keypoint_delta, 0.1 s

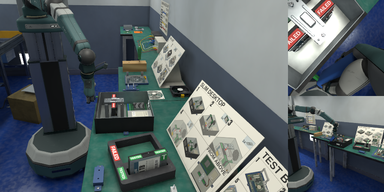R -263 550 1034, -12 72 68, 1 69 -72, 36, tips 17 21 124, 20 71 124, 4 72 125. Base. Camera 661, 1 47 88, 100 -2 0

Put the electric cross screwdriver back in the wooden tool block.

R513500502497511487498490509t502540484i500478493m501483494 B500500500
